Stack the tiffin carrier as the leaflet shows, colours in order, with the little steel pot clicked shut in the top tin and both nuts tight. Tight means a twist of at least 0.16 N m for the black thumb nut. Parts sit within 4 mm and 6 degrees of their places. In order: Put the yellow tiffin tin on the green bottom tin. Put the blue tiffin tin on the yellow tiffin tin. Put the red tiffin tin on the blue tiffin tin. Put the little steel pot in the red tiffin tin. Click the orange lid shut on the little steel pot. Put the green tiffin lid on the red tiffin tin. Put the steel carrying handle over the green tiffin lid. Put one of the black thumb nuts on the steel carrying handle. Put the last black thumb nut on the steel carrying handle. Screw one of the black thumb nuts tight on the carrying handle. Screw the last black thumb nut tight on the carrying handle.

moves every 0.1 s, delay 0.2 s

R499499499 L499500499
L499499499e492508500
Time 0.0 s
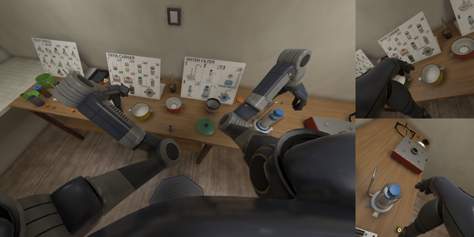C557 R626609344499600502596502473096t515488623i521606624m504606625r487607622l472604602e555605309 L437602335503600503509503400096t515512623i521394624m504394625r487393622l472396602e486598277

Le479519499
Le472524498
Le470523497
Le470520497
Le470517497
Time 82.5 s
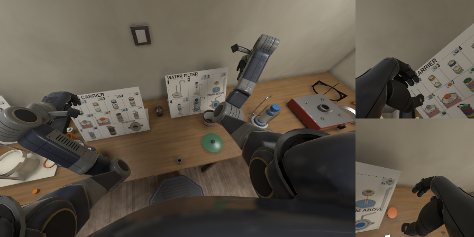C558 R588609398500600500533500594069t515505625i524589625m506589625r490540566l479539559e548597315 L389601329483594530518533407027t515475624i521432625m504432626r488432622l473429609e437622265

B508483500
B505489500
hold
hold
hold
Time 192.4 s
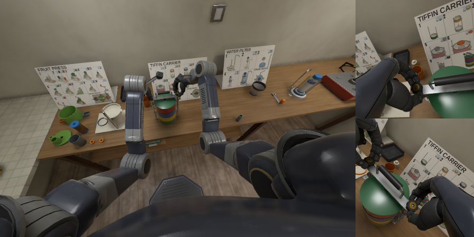C557 R499623373480597490457500590020t514530623i524566625m506564624r490540562l479539557e535616295 L460623366520598508539499408020t517470624i523434625m506434624r490460563l479461556e459617273

R499499498500549500500i499493498m500494498r500501497l500500498 L499499502501549499500t499488497l500500498e484483525
R499499498500548500500 L500499502500549500500r500499497l500500498
R499499499500537499500t502506498i500497499m500497499r500500499 L500499501501538499500t499494498i500502499m500503499r500500499l500500499
R499498499500518499500t500501500i500501500m500501500r500499502l500500501 L499499500501518499500t500499500i500499500m500499500r500500501l500500501
R500499499t500499500i500502500m500502500 Lt500501500i500498500m500498500
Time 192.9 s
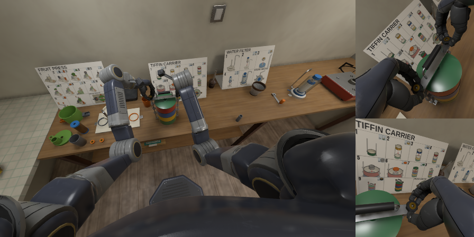C557 R500623373479597510544500590019t514530624i524565625m506563624r490540558l479540553e528620286 L460623367519597488452499412020t516470624i524435625m507435625r490460559l479460553e450610284

Rt500498500i500503500m500503500 L501499498t500503500i500497500m500497500
Rt500497500i500504500m500504500 Lt500504500i500497500m500496500r500500501
R500499499500500500500t501497500m500504500 Li500497500m500497500
R500500500500489500500 L500500499500490500500t499503500r500500502l501500502
R501500500500469500500m500502500r500500501l501500502 L500499498500470500500t499503500i500498500m500499500
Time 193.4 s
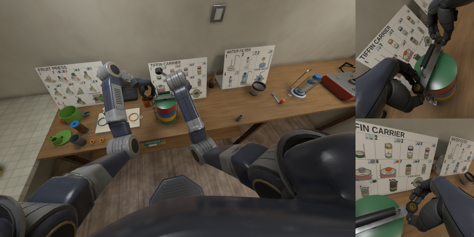C557 R499623373481597512552500585028t513526624i524569625m506567625r490539560l478540554e525619287 L459623366519597487444500417028t517474624i524431625m507430625r490460560l478460554e448608286

R502500500500456500500t501498500i500501500m500502500r500500502l500500503 L501499496500456500500r500500502l500500502
R502499500500452500500 L502499496500452500500t499502500r500500502l500500502
R501499501500451500500r500500502 L501499497500452500500r500500502
R500499502500451501500m500501501r500500502l500500502 L500500498500452501500r500500502l500500502
R499499502500451501500r500500502 L500500498500452501500r500500502
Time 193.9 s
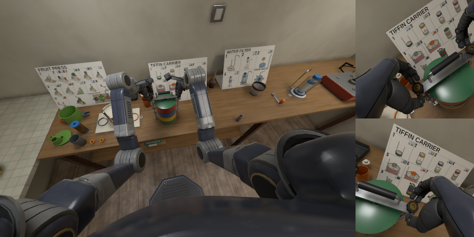C557 R499623373479598497487501599033t515523624i524571625m506571625r491539562l478540557e532620288 L459623366523597501509499400033t516477624i524429625m507429625r490460563l478460557e454615277

R499499501500451501500r500500502 L501500498500452500500
R500499500500462501500t500507501i500493501m500492500r500501502l501499501 L502499498500463500500t500492500i500508500m500507500l501501501
R500498499500483501500t500510501i500489501m500488500 L501498498500482501500t500489500i500511500m500511500
R499499498500496500500t500505500i500494500m500495500 Lt500494500i500505500m500505500
Rt501505499i499498499m500498499 L499499498t500497499i499498500m499498500
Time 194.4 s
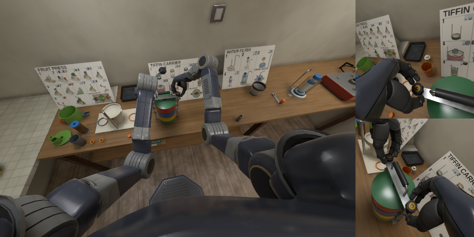C557 R499623374487597482420500559026t515526624i524567626m506567626r491540565l479539559e537611302 L460623366515597517577499436026t515474624i524433625m507433625r490460566l479461559e463615273

R499499497500511500500t502510497i499496498m500497498r499500497l500500498 L499500499500511500500t501492497i499500499m499500498r500499498l500500498
R500499497500531500500t502514495i499493497m500495497 L498500500500531500500t501488496i499504498m499503498r500500497
R500499497500544500500t502512496i499494498m500496498r500500497l501500497 L497499500500544500500m500504498r500500497l501500497
R500499497501548500500t502512496i499493498m500496498r500500497l501501497e488518470 L498499500500548500500t500489497i499507498m500506498r500500497e485501505
R500499497501549500500 L498499501500549500500r500500497l501499497
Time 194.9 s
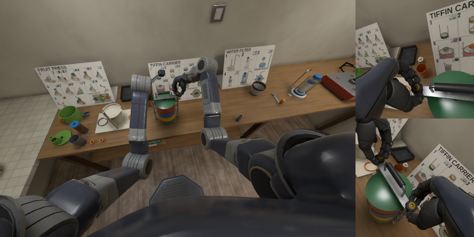C557 R499623373482597486441501580019t514530624i524565625m506563625r490540563l479539557e536614299 L459623366519598512555499417021t516470623i523434625m506435624r490460563l479461558e461616272

R499499497500549500500i499494498r500500497l500500498 L499499502500549499500m500506499r500500497
R499499498500549500500r500501497l500500498 L499499502501548499500t499489497m500505499r500500497l500500498
R498498498500549499500 L500499501501549499500r500499497l500500498
R498498499501538499500t502506498i499497499m500498499r500500499 L500498500500538499500t500494498i500503499m500502499r500500499l500500499
R499498500501518500500t500501500i500500501m500500501r500499502l500500501 L500498500500518499500t501500500i500499500m500500499r500500502l500500501
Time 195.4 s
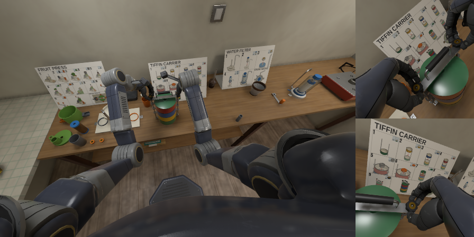C557 R500623373478597506529501596019t514530624i524565625m506563624r490540559l479540554e529620286 L460623367521598492467499406020t516471624i523435625m506436624r491460559l479460554e452613280

R501498499500505500500t500499500i500501500m500501500 Lt500501500i500498500m500498500
R501499498t500497500i500503500m500503500 Lt499503500i500497500m500497500
Rt501497500i500504500m500504500 Lt499503500i500497500m500496500
Rt501496500i500504500m500505500r500500501l501500502 Li500498500
Ri500503500m500504500r500500502l501500503 Lt500502500i500498500r500500502l500500502
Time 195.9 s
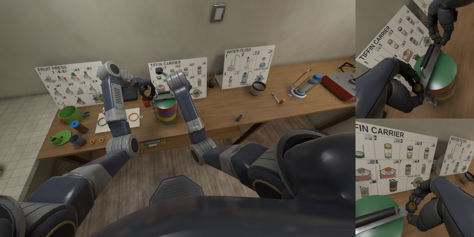C557 R499623373481597512553500585026t513526624i524568625m506566625r490540560l478540554e525619287 L460622366519597487444500417027t516474624i523432625m506432624r491460560l479460554e447607287

Rt501497501m500503500l500500504 L500500499t500502500m500498501r499500503l500500504
Rr500500502l500500502 Lt499502500r499499503
Rr500500502l500500502 L500500498r500500502
Rr500500502 Li500499500r500500502l500500501
Rr500500502 Lr500500502l500500501
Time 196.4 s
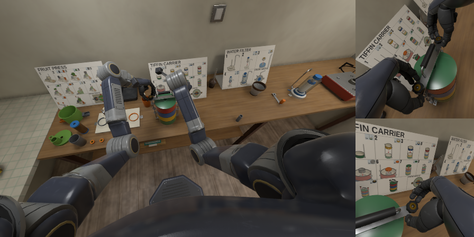C557 R500623373481597512553500585034t514522625i524571625m506571625r490539563l479539558e525619286 L460623366519597487444500417032t515476624i524430625m506429625r490460564l478460558e448607286

Lm500499500
Rr500501501
R501499499500496500500 L500499499501497500500
R501499500500479500500 L500499499501479501500
R501499500500461500500 L501500498500461501500
R502499500500453500500 L502500497501453500500
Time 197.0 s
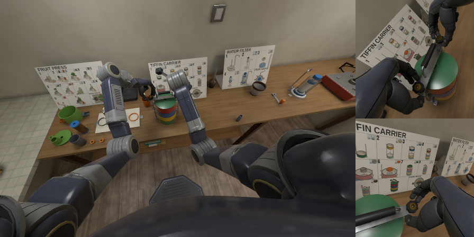C557 R500623373480597510546500589034t515522625i524571625m506571625r491540566l479539559e526619286 L459623367520597489450500414033t515477624i524429625m506428625r490460566l478460559e448608286

R502499501500452500500 L502499497501452500500e521514476
R500499502500451500500 L501499497500452500500
R499500502500451501500 L501500498500452500500
R499499501500451501500 L501500498500451500500
R499498500500454501500t500506500i500496500m500496500 L501499498500455500500t500497500i500503500m500504500
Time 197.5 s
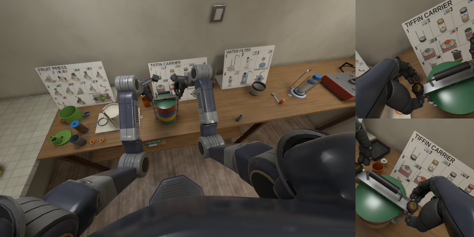C557 R499623374480598490460501592034t515522625i524571625m506571625r491540566l479539559e533618292 L459623367521597508536500407033t515477624i524429625m506428625r490460566l478460559e457617273

R500498500500472501500t500512500i500488500m500489500 L501498498500472501500t500490500i500510500m500511500
R500499499t501503499i500499500m500499500 Li500510500m500511500
R499499498500499500500t501507498i499497499m500498499r500500499l500500499 Lt500501500i500498500m500499500
R499499497500503500500t501512496i499495498m500496498r500500497l500500497 L499500498500503500500t501497499i500496500m500498499r500500499l501500499
R500499498500521500500t501514496i499492498m500494498 L498500499500520500500t501491497i499500499m500501498r500500497l501500497
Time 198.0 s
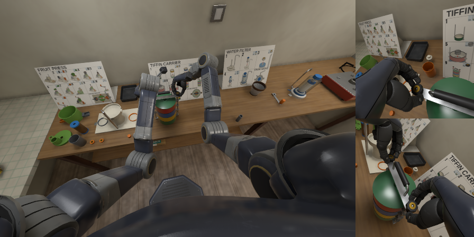C557 R499623374487597481419500558024t515528624i524567626m506567625r491540565l479539559e536610304 L460623366514597518578501438023t515473625i524435625m506436626r490460566l478460559e464615273

R500499498500539500500r500500497l501501498 L498500500500539500500t501488497i499504499m500504498
R500499497501547499500m499493498r499500497l501501498 L497499500500547500500t500490497r500500497
R500499497501548499500t502512497l501501498 L498499501500549500500t500489497i500506499m500506498r500500497l501500498
R500499498500548500500r500500497l500500498 L498499502500549500500l501499498
R500499498500548500500 L499499502501549500500r500500497l500499498
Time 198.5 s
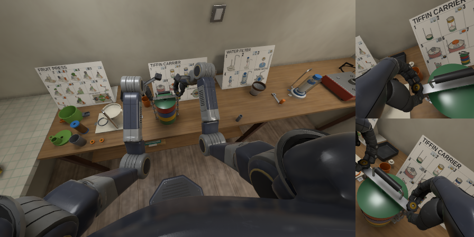C557 R499623373480598492465500594021t514530624i524565625m506566625r490540561l479540555e534617294 L460623366521598506531500405021t516470623i523434625m506435624r490460562l479460556e459617273

R501500498500549500500m500494498r500501497l500500498 L500499502501549500500t499489497l500500498
R501499498500546500500t501510498i499496499m500496499 L500498501500546500500t499492498i499504499m500504499l500500499
R501499498500528499500t500504499i500499499m500499499r500500501l501500500 L500498500500529499500t500497500i500501500m500501500r500500501
R501499499t500499500i500501500m500501500l500500501 L500498499501510499500t500501500i500499500m500499500l500500501
R502499499500501500500t500498500i500503500m500502500 Lt500502500i500498500m500498500
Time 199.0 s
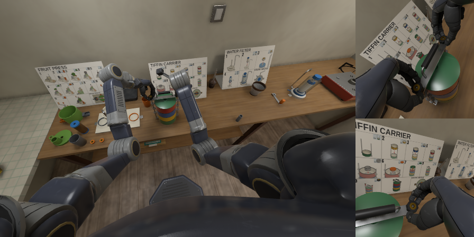C557 R499623373480597511549500587021t514529624i524565625m506565625r490541557l479541553e527619287 L460623367518598488447499415021t517470624i524434625m506435625r490460559l479460553e449609285

Rt501498500i500504500m500504500 Lt499503500i500497500m500497500
Rt500497500i500505500m500505500 Lm500497500
R500500500500497500500m500503500 L500500499500497500500i500498500
R500500500500480500500 L500500499500480500500t499502500m500498500r500500502l501500502
R501500500500461500500t500498500r500500502l500500502 L500500497500461500500t499503500i500499500l501501504e518519477
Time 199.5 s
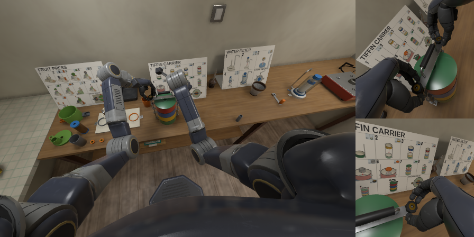C557 R500623373481597511551500586030t514525624i524570625m506570625r490540559l478541554e526619287 L460623367519598488445500417028t517474624i524431625m506431625r490460560l478460554e447608286

R502499500500453500500m500501500r500499503 L501499496500453500500i500499500m500498500r500500502
R502498500500451500500t501499500r500498503 L502499496500452500500r500500502
R500499501500451501500r500500502l500500502 L501499497500452500500t499501500r500500502l500500502
R499500502500451501500r500500502 L500500498500452500500i500499500r500500502
R499499502500451501500r500501503l501499503 L501500499500452500500r500500502
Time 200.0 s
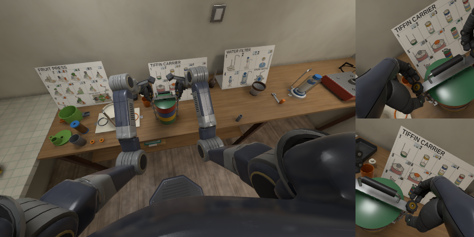C557 R499623373479598494477501597033t515523624i524571625m506571625r490539562l478541556e532619290 L459623366522597504518500402033t516477624i524429625m506429625r490460563l479461558e455616275

R499498501500455501500t500504500i500497500m500496500l501499503 L502499498500455500500t500497500i500504500m500503500
R500498499500472501500t500511500i500489500m500489500 L501499498501472501500t500489500i500512500m500511500
Ri500489500m500489500
Rt500503499i499500499m500500499 L499499498499498501500t500499500i499500500m501500500
R499499498500503500500t501507497i499498498m500501498r500501498l500500498 L499499498499503500500t500495498i499499499m500499499r500500499l500500499
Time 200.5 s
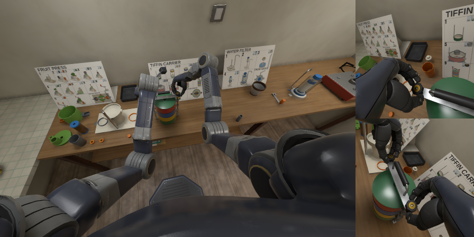C558 R499623373487597481419500559022t515529625i524567626m506565625r491540566l479539560e537610303 L459623366514597519578501437022t515472624i524436626m506435625r490460566l479461560e464615272

R500500498500520500500t501511496i499497498m500499498r500500497 L499500499500521500500t501489496i499503498m500502497r500500497l500500497
R500499497500539500500t501507498i499496499m500498499l501500497e491519472 L498500500500539500500t501488497i499506498m499505498l501500497
R500499496501547499500t502507498i499494499m500496499r499500497 L497499500500547500500t500488497i499507498m500506498r500500497
R499499497501548499500t503508498i499493499l501500498 L497499500500549500500r500500497l501499498
R499499498500549500500t503510498m500495499r500500497l500500498 L498499501500549500500i499507498l500500498
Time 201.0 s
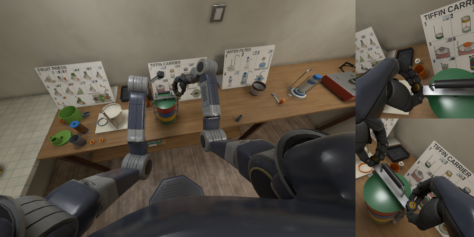C557 R500623373481597488448501586021t514531623i524567625m506565624r491540563l479540557e535615297 L460623366519598510548500412020t516470624i524435625m506434624r491460563l479461557e460617272

R500499498500549500500t503511497i499493498l500500498 L499499502501549500500t499489497r500500497l500500498
R500499497500548499500t503513497i498492498m500495499r500501497l500500498 L500499501501549500500l500500498
R499499498500545499500t502510498i499494499m500497499r500500498 L500498501500545500500t499491498i499505499m500504499e485477530
R499498499501528499500t501503500i500498500m500499500r500500501l500500501 L499498500500528499500t500497500i500502500m500501500r500500501l500500501
R500499499501510499500t500499500i500501500m500501500 L500498499501511499500t500501500i500499500m500499500
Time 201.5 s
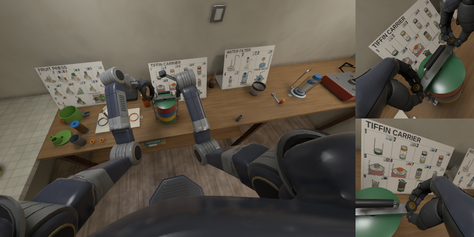C557 R500623373479597508537501593020t514530624i524566625m506563624r490540559l479540554e529620286 L460623367519598491459500409020t516470624i524436625m506435624r491460559l479460554e450612281

R501499499500502500500t501498500i500503500m500503500 Lt500502500i500498500m500498500
Rt501497500i500504500m500504500 Lt499503500i500497500m500497500
Rt501497500i500504500m500504500 Lt499504500i500497500m500496500
Rm500503500 Li500497500m500498500r500500501l500500501
Rt500497500m500503500r500500502l500500502 Lt499503500m500498500r500500502l500500502
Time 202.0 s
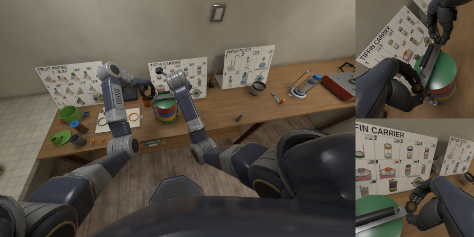C557 R500623373481597512552500585027t514526624i524569626m506567625r490540560l479540555e525619287 L459623367518598488444500417026t517473624i524432625m506432625r491460560l479460555e448608286

Rt501498500r500501503 Lt499502500i500498500l501501503
R500500499500489500500t501498500m500502501r500500504 L501500499500489500500t499502500r500500502
R499500501499469500500r500500502l500500502 L501500500499469500500r500500502l500500502
R500500502499456500500r500500502 L501500499499455500500r499500502
R501500502500452501500r500500502 L501499497500452500500r499500502l500500501
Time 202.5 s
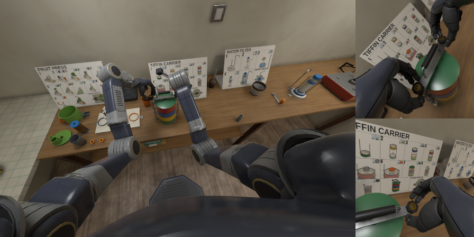C557 R499623373479598506532501595033t515523624i524571625m506571625r491540564l478540557e528619287 L460623367521597491463500407033t515477624i524429625m507429625r491460563l479461558e451611282

R501500501500451501500l501500501 L501499497500452500500l500500501
R501499501501451501500 L501499498500451500500r500499502
R500499502501451501500 L501500498500451501500
R499499501500451501500 L501500498500451501500
R499498500500463501500t500508500i500491500m500491500 L501499498500462501500t500492500i500508500m500507500
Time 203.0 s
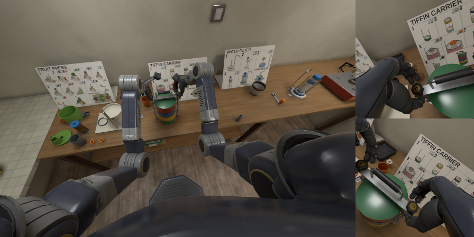C557 R499623374481598489451501587034t515523624i524571625m506571626r491540566l479540559e534617294 L460623367521597510545499411033t515477624i524429625m506429625r490460566l478461559e458616274

R500498499500483501500t500502500i499498500m500498500 L500498498500483501500t500488500i500512500m500511500
Rt501507499i499496499m500496499r500500499l500500499 L500499498500496500500t500497500i500503500m500502500
Rt500504500i500494500m500494500r499500500l500499501 L499499498500499500500t500497498i499498499r500500499l501500499
R499500498500511500500t500503500i500495500m500495500 L498500499500511500500t501493497i499499499m499500498r500500497l501500497
R500500498500531499500t500498500i500501500m500495500l500500501 L498500500500531500500t501490497i499502499m499503498
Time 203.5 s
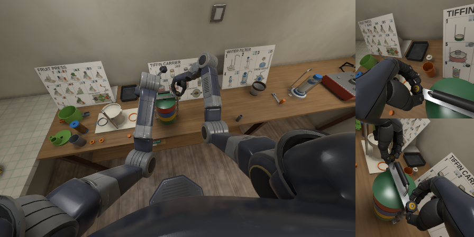C557 R499623374487597481419500559024t515528624i523566625m506566625r490540566l479540559e537610304 L460623367514597518579500438023t515473625i524436626m507434625r490459566l478461560e464614274

R500500497500544499500t501505499i499498499m500499499 L497499500500545500500t500492498m500502499r500500497l501500497
R499500497500548500500t502511497i499495498m500497498r500500497l500501498 L497499500500549500500t500492498r500500497
R499500497500549500500t503517496i499492498m499495498l501500497 L497499501500549500500t499491498i500503499m500503499r500500497l500500498
R499500497500549499500r500500497l501500497 L498499502501549500500i500504499m500504499r500500497l500500498e484489519
R498499497500549499500t504515496r500500497l501501498 L499499502501549499500t499490498i499506499m500506499r500500497l500500498
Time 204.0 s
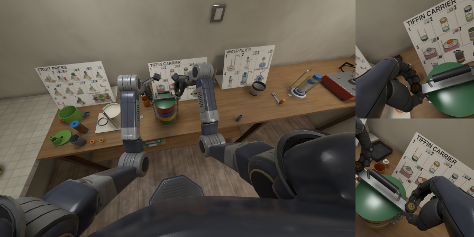C557 R499623374478597493474501597020t513528624i524564625m507562625r490540565l478540558e534618293 L460623367521598504522499403021t516470623i523435625m506433624r490460562l479461556e457616274

R498500498500549499500i499492498m500495498r500500497l501500498 L500499502500550499500l500499498
R498500499501538499500t502507498i499496499m500498499r500500499l500500499 L500499501500539499500t500494498i500502499m500503499r500500499l500500499
R498499499501518499500t500499500i500499500m500499500r500500502l500499501 L500499500501518499500t500499500i501499500m500499500r500500501l500500501
Rt500498500i500501500m500501500r500500502 L500499499t500501500i500497500m500497500
Rt501498500i500503500m500503500 Lt500502500i500496500m500496500
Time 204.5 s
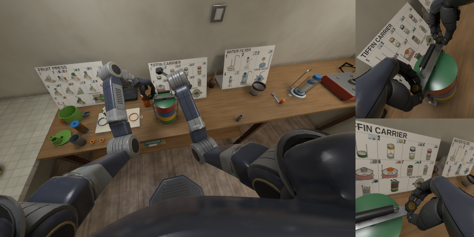C557 R500623374481597512552500586020t513529624i524565626m506562625r490540561l479540555e527618288 L460623367519597487445499417021t516471624i523436625m506434624r490460559l479460553e448607286

R500500499t501497500i500504500m500504500 Lt500502500i500496500m500496500r500500501
Rt502495500i500506500m500508500r500500501l500500501 Li500498500m500499500
R500500500500489500500t502495500i500504500r500500502l500500502 L500500499500489500500t499500499
R501500500500469500500t502498500 L500500498500469500500
R502499500500456501500t501500500r500500502l500500502 L500499497500456500500
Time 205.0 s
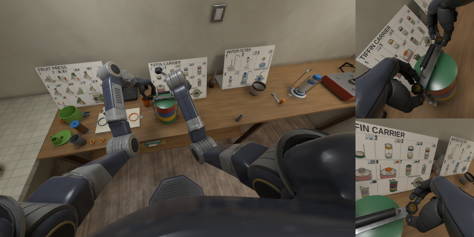C557 R499623374481598511550500586032t514523624i524570626m506569625r490540564l478539557e526618288 L460623367519597488446500416029t517474624i524431625m506430625r490460560l479460554e448607287

R503499500500452501500 L501498496500452500500
R502499501500451501500 L502499496500451501500t500502500i500499500r500500502l500500502
R500499502500451501500 L501500498500451501500t500503501m500499501l500500503
R499499502500451500500l501500500 L500500499500451500500i500498501r500500502l500500503e523498494
R499499501500451500500 L501499498500451500500t499502501r500500502
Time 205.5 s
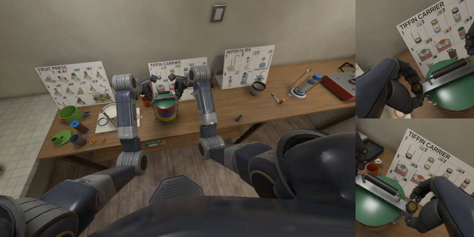C557 R499623374480597490460501592035t515522624i524571626m506572625r490540566l478539559e534617294 L459623367521597508536499407030t516475624i524430625m506430625r490460562l478460556e457617274

R499498500500463501500t500508500i500491500m500492500 L502498497501463501500t499493500i500507500m500508500r500500504l501501503
R500498499500483501500t500511500i500488500m500488500 L501498498501483501500t500498500i500503500m500501500
Rt500511500i500494500 Lt500493499i500504499m500503499r500499501l500500501
R499499498500499500500t500498500i500499499 L499499498499499500500t500496500i500505500m500501500
R499500498500511500500t501505498i499494498m500499498 L499499499499510500500t500499500i500505500m501500500r499500500
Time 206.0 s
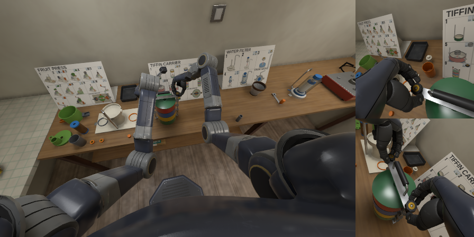C558 R499623374487597481419501559022t515528625i524565627m506563626r490540566l479539559e537610303 L460623367514597518578500438025t515473624i524433625m506433625r490460566l479461560e464614273

R500500498500531500500t501510497i499491498m500497498r500500497l500500498e492517477 L498500500500531500500t500499500i500500499m500501500
R501499497500545500500t502512497i499493498l501500497 L498500500500545500500t501493498i499502499m500503499r500500499l501500499
R500499496500549500500t502513497i498493498m500497499r500500497 L498499500500549500500t501487497i499504499m499506498r500500497l501500497
R500499497501549499500t503514497i498492498r500500497l501501497 L498499501501549500500t501487497i499505499m500506498
R499499498501548499500t504515496m500496498r500500497 L499499501501549500500t499487496i499507498m500507497r500500497l501500497
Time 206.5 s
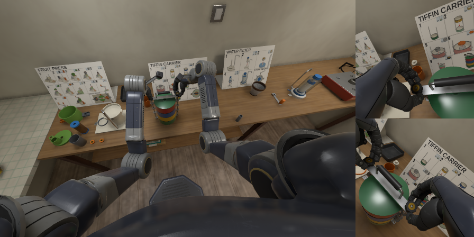C557 R499623374480597489457501590021t513527624i525564626m506562625r490540563l479539557e535616296 L460624367520598508540499408021t516471624i523435625m506434625r490460565l479461559e460616273

R499499498500548500500i498491497r500500497l500500498 L499499502500549500500m500508497r500500497
R499500498500549500500r500500497l500500498 L500499502500549499500l500500498
R498499499501538499500t502507499i499495499m500498500r500500499l500500499 L500499501500538499500t499493498i500503499m500503499r500500499l500500499
R499498499501518499500t499500500i500500501m500500501r500500502l500500501 L500499500501518499500t500499500i500499500m500499500r500500502l500500501
R500499499500505500500t500498500i500502500m500502500r500500502 L500498499t500501500i500498500m500498500r500500502
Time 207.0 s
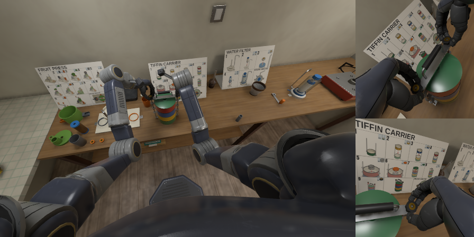C557 R499623374479597510545501590020t513528624i524564626m506562625r490540559l479540554e528619287 L460624367519598489452499412019t516470624i523436625m506435625r490460561l479461555e449610284

Rt501497500i500503500m500503500 Lt500502500i500497500m500497500
Rt501497500i500504500m500504500 L501499499500500500500t500503500i500496500m500496500
Rt501495500i500507500m500507500r500500501l501500501 Lt499505500i500496500r500500501l500500501
Rt501497500i500505499r500500502l500500502 Lt499505500i500497500r500500502l500500502
Rt502499500l500500504 Lt499503500i500498500m500499500r500500502
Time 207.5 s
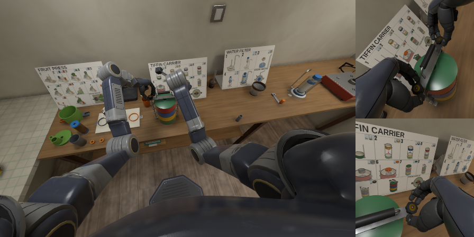C557 R499623374481597512553500585031t513523624i524569626m506567625r490539561l479540555e525618287 L460623367518597488444500417029t517474624i523431625m506430625r490460563l479461556e447607287

R501499499500497500500r500500502 L500499498500497500500t499501500r500500502l500500502
R501500499500479499500t501501500r500500502 L500499498500479500500r500500502
R501500500500461499500i499499500 L500500498500460500500l500500501
R501499500500453500500r500500502 L500500497500452500500e521520474
R501499501500452501500r500501501 L501499497500450500500
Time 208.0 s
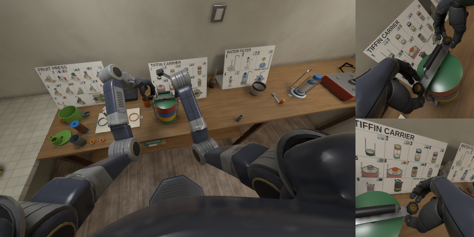C557 R499624374480598507533500595035t515522624i524572625m506571625r491539564l479540559e528619287 L460623367521597492464500407033t516477624i523429625m506429625r490460565l478461559e449610284

R501499502500452501500 L501499497500450500500
R500499502500451501500 L501500498500450500500l501500501
R499499501500451501500 L501500498500450501500
R499498501500455501500t500504500i500496500m500496500r499500501 L501499498500454501500t500496500i500503500m500503500
R500498500500472501500t500512500i500488500m500488500 L501498498500472501500t500488500i500511500m500511500
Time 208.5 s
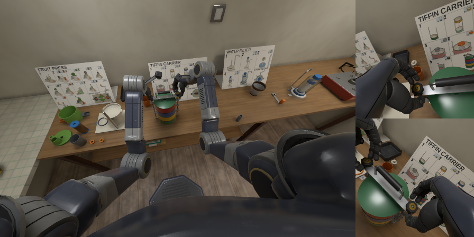C557 R499624374484598485437501577034t515522624i523571625m506571625r491540565l479540559e536614299 L459623367518597514563499423033t515477624i523429625m506429625r490460566l479461560e462616273

Rt500502500i500498500m500499500
R499499497500499500500t501505499i500498499m500498499r500500499 L499499498500498500500t500498499i500499500m500499500l500500499
R498499498500503500500t501510497i499496498m500498498r500500497l500500498 L499500498500503500500t500494497i500497499m500499498r500499498l500500498
R499499498500521500500t501513496i499494498m500495498l501500497 L499500499499521500500t501489496i499501498m500503497r500500497l500500497
R500499497500540500500r500500497 L498499501499540500500t501488497i499504499r500500497
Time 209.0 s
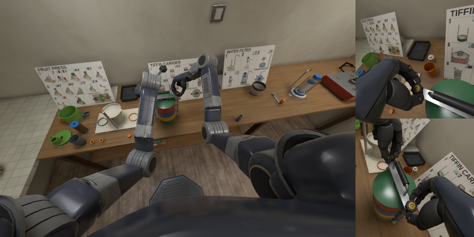C557 R499623374487597482420501560023t515528624i523567625m506565625r490540566l479540559e537610304 L459623367514597518580500441023t515472625i524435625m506434625r490460566l479461559e465614274

R500499496501548500500t503511497i499492498m500496499r500500497l501501498 L497499501500549500500t500489497i499505499m500506498r500500497l501500497
R499499497501550499500l500500498 L497499500501551500500r500500497
R499499498500551499500r500500497l500500498 L498499501501550499500r500500497l501499498
R499499498500551500500l500500498 L499498503501550499500t499489497i500505499r500500497l500500498
R499499498501550500500r500501497l500501498 L500498502501551500500m500506499l500500498
